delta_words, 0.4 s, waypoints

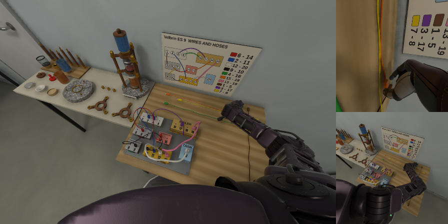R 431 628 409, 75 66 -7, 9 0 100, 14, tips 13 20 104, 13 58 106, 5 36 62, -8 34 55, -18 32 50. Base. Head -5 57. Camera 647, 0 84 54, 100 0 0

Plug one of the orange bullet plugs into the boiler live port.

R right 1 down 7 close 1t500500500i500500500m500500500l500500500 B500500500 E499500
